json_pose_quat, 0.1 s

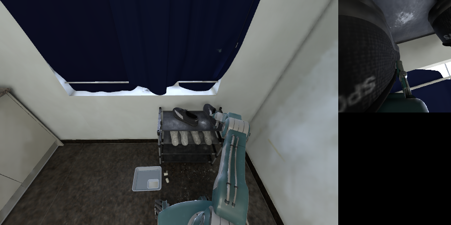R 755 -302 740, 80 10 -59, 6 97 24, 6. Base. Head -6 43. Camera 26 144 1488, 73 -7 -68, -10 -100 0
{"arm": {"position": [0.755, -0.302, 0.740], "rotation": [0.444, 0.079, 0.887, 0.094], "gripper": 0.006}, "base": [0.000, 0.000, 0.000], "head": [-0.099, 0.749]}

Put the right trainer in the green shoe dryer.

{"arm": {"position": [0.745, -0.296, 0.788], "rotation": [0.444, 0.077, 0.887, 0.095], "gripper": 0.000}}
